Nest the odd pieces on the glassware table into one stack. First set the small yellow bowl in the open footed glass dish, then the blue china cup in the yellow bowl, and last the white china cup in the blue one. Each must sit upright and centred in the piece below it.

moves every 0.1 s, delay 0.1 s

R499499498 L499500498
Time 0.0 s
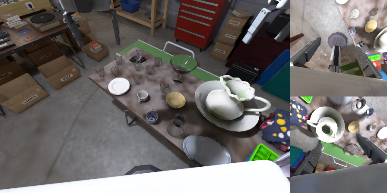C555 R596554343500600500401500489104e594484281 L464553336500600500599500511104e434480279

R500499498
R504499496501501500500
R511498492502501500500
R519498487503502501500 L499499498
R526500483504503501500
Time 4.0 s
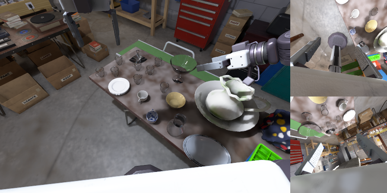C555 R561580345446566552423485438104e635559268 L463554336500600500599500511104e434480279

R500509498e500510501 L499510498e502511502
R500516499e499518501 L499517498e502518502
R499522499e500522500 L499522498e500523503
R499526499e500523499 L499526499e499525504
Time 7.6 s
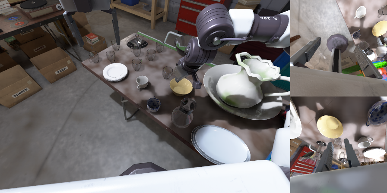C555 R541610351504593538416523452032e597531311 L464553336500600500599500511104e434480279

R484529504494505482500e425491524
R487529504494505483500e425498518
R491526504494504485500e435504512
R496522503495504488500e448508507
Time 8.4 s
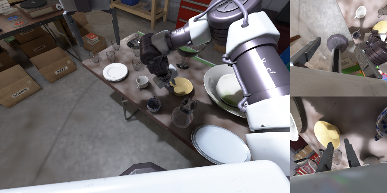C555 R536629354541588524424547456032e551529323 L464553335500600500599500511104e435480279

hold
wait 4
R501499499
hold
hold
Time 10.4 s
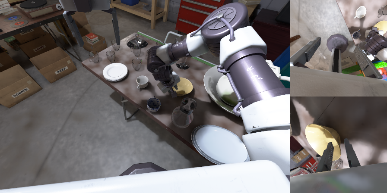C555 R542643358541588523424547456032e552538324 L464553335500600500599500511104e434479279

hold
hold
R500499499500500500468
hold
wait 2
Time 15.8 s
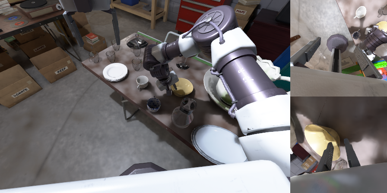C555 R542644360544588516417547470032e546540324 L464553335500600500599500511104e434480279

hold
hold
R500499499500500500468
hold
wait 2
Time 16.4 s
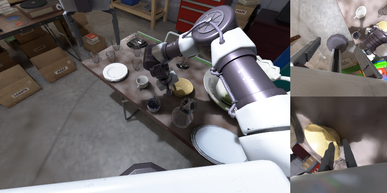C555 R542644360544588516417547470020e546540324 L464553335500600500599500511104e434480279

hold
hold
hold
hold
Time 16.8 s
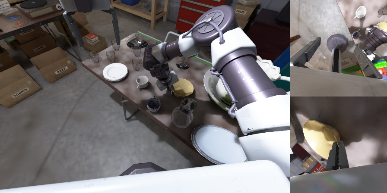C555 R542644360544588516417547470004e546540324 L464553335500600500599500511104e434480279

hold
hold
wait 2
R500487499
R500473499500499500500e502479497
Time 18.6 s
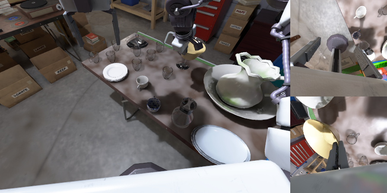C555 R550593382530589535446546429003e564506313 L464553336500600500599500511104e434480279

R522501549500483499500e505534514
R520505545500484500500e499535515
R517507537501486499500e493532514
R513506529502489499500e488530513
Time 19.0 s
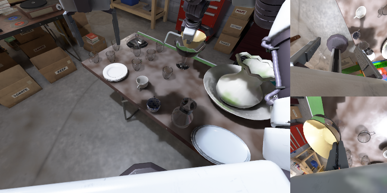C555 R558592402520589540465545418003e567517318 L464553335500600500599500511104e434480278

R508506520501493499500
R505504512501496499500
R501501505
hold
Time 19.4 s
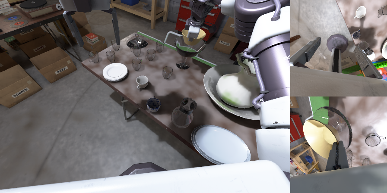C555 R563595412516589543475545415003e563525321 L464553335500600500599500511104e434479278

hold
hold
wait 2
R499499497
R499499496
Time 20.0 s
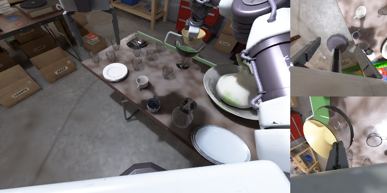C555 R563595413516589543475546415003e562526321 L464553335500600500599500511104e434479278

hold
hold
hold
R501509502500500499500
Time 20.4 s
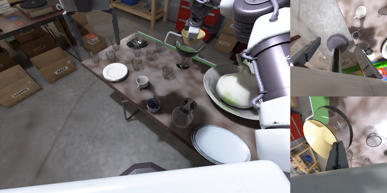C555 R563595412516589543475546415003e563526321 L464553335500600500599500511104e434479278

R503520506500500498500
R502528506
R502527504501500498500
R501525500500500498500
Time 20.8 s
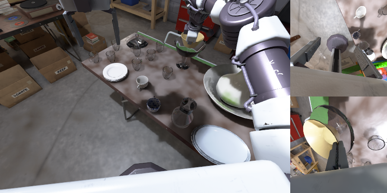C555 R564602415517589543476546414003e559532323 L464553335500600500599500511104e434479278

R501522498500500498500
R500518497
R499514497
R499510497
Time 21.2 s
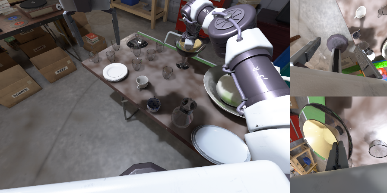C555 R564613416519589542477546414003e556540324 L464553335500600500599500511104e434479278

R500507497
R500503496
hold
R499499496
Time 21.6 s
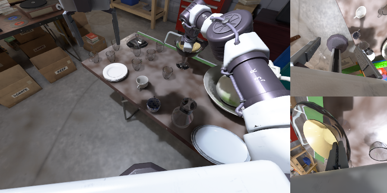C555 R564616416519589542477546414003e557542324 L464553335500600500599500511104e434479278

hold
hold
R500499497500500500510
R500498498500500500508
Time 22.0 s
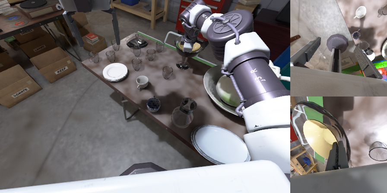C555 R564616416519589542477546414003e557542324 L464553335500600500599500511104e434479278

hold
R499499496
R499494493
R497487490
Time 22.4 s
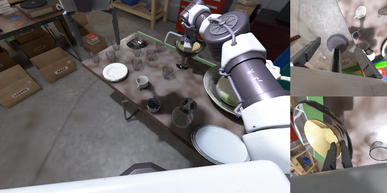C555 R564616416519589542477546414014e556542325 L464553335500600500599500511104e434479278

R495479486
R494474484
R494471484
R495473486
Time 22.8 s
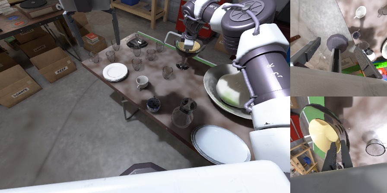C555 R563609412519588543477546414014e563534323 L464553335500600500599500511104e434479278

R496483491
R499493496
hold
hold
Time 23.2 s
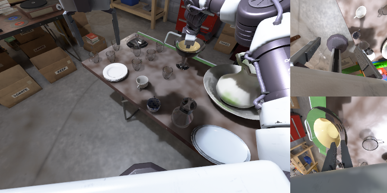C555 R561602409519589543477546414014e566528322 L464553335500600500599500511104e434480279

hold
R497497486499497498540
R495496473498495495540
R491495462498491492540
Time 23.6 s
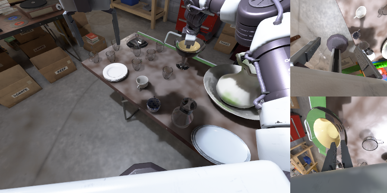C555 R561602408519589542479546414016e567527321 L464553335500600500599500511104e434479278

R488497455497489490540e516483491
R483499451496487489540
R479503450495487488540
R475506451495486488540e488487498
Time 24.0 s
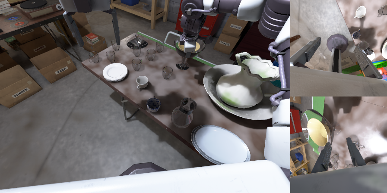C555 R557601391524587542497544410050e576520317 L464553335500600500599500511104e434480279

R474508452495486488535e477483499
R472510452495486487500e466480500
R471511454495486487500e459485502
R470514456495486488500e451487501
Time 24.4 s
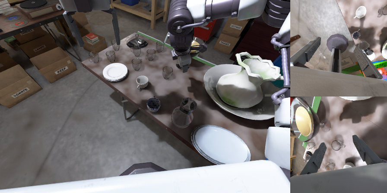C555 R547604371531585543523537410086e569513316 L464553335500600500599500511104e434480279

R469515457494487488500e447494501
R469516458495487487500e441497499
R467517460495486487500e437502497
R467519462495486488500e438509495
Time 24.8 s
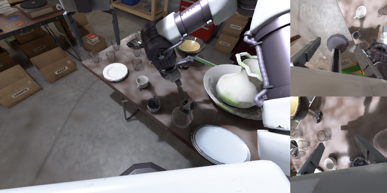C555 R535610354537581545546526415094e548509316 L464553336500600500599500511104e434480279

R467520463495486488500
R468521467495487488500
R469521471496488489500
R473520478497490491500
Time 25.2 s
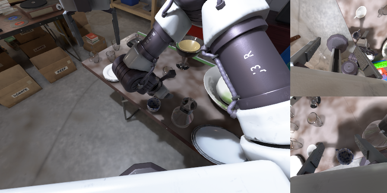C555 R522618340542577547565511425094e523514313 L464553336500600500599500511104e435480279

R478517485497492494500
R485513491498495496500
R490510495499497498500
R495505498
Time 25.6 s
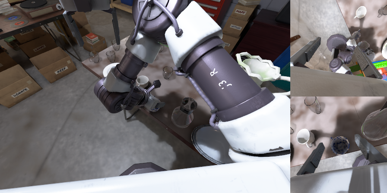C555 R512626333545575550574501433094e509523309 L464553336500600500599500511104e435480279

hold
R501499499500500500500
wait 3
R501500500
R502500501
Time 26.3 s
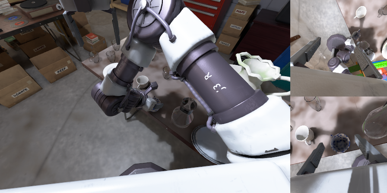C555 R511627332545574550575500434094e507524309 L464553336500600500599500511104e435480279

R503499501
R502499500
hold
hold
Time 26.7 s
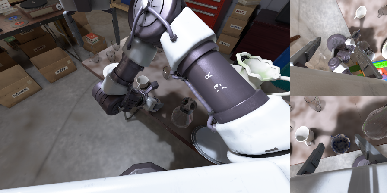C555 R511627333545574550575500434094e508524309 L464553336500600500599500511104e435480279

R503511501
R505522503
R505527504
R504525504
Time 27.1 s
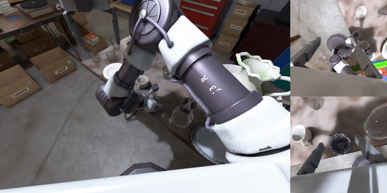C555 R512633334545574550575500433094e508528310 L464553336500600500599500511104e435480279

R503520503e497517502
R503515501
R502508500
hold
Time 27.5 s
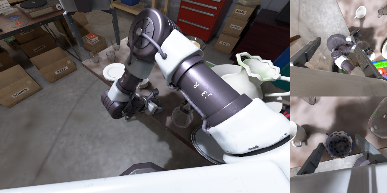C555 R513641335545574550575500434094e506536311 L464553336500600500599500511104e435480279

hold
hold
R501499499500500500461
hold
hold
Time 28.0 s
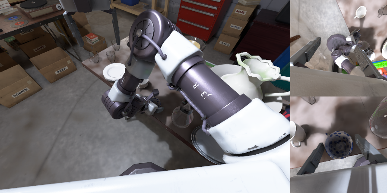C555 R514641335545574550575500434091e506537311 L464553336500600500599500511104e435480279

hold
hold
hold
hold
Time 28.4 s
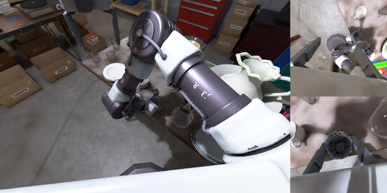C555 R514641335545574550575500434072e506537311 L464553336500600500599500511104e435480279

hold
R501493500
R502481501
R505468506501499500500
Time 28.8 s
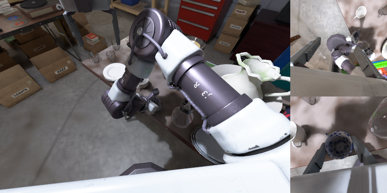C555 R514640336545574550575500434071e507536311 L464553336500600500599500511104e435480279

R509459512500497500500
R514455519500495500500
R518455525500492500500
R521457530500490500500e542460501
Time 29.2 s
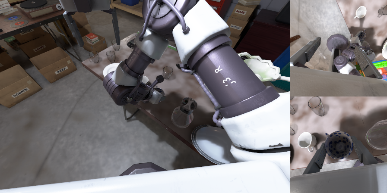C555 R517623342542574552578500438071e515522312 L464553336500600500599500511104e435480279

R523459533500489500500e547462499
R524462535500489500500e550468498
R525465536500488500500e555476499
R526468539500488500500e563487502
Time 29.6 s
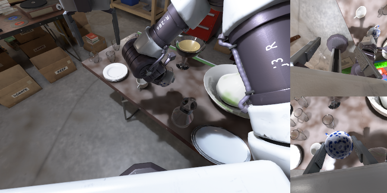C555 R526607356533575558587499451071e533506312 L464553336500600500599500511104e435480279

R528470540500489500500e565496502
R528473541500489500500e566506502
R528475542500488500500e565515501
R529478542500488499500e561521499
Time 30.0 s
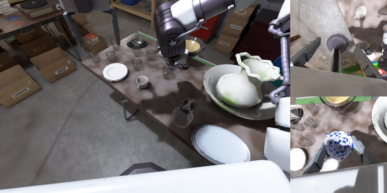C555 R537596373524575562594499465071e559503312 L464554336500600500599500511104e434480279

R530481542500488499500e551521497
R530483544501488500500e543522497
R529487544501488500500e535523498
R529491544500489500500
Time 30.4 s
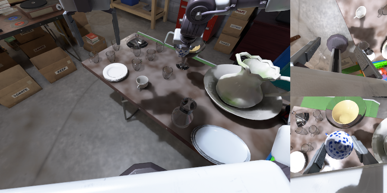C555 R549589392514575564598498481071e581510311 L464553336500600500599500511104e434480279

R530495545500489499500
R528499544501488499500e508523506
R526504541501488500500e502526510
R522507536500490500500
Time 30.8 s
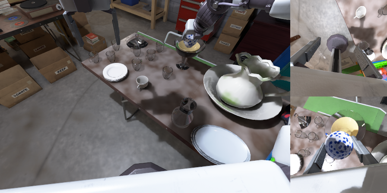C555 R562588410504576565600498497071e589518311 L464553336500600500599500511104e434480279

R518508530500492500500
R511508522501494499500
R506507514501496499500
R502503507
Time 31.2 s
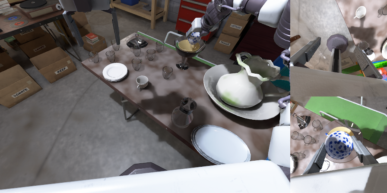C555 R569591422497576565600497507071e587526315 L463553335500600500599500511104e434479278

hold
R498499499
hold
hold
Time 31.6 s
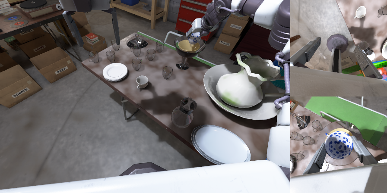C555 R570592424497576565600497508071e585527316 L464553335500600500599500511104e434479278

hold
hold
R498498498
R497498497
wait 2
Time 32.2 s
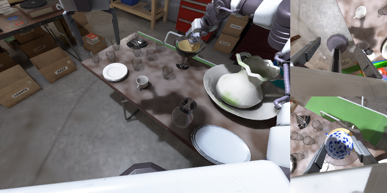C555 R569592424497576565600497508071e585527316 L464553335500600500599500511104e434479278

hold
R499509504
R498520509
R498527508499500500500
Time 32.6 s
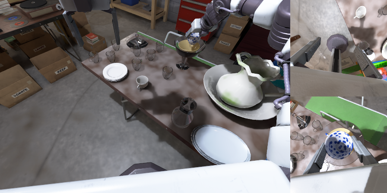C555 R569593424497576565600497508071e584528317 L464553335500600500599500511104e434479279

R498526505
R499524501
R499521499
R499517498
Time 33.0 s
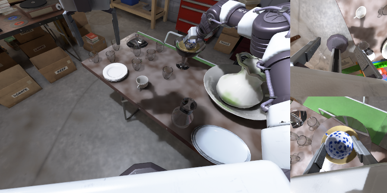C555 R569605427497576564600498508071e580536319 L464553335500600500599500511104e434479278

R499514498
R499511498
R499508498
R499503498
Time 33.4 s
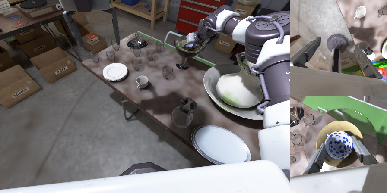C555 R569612427497576565600497508071e580541320 L464553335500600500599500511104e434479278

R499500497
hold
hold
hold
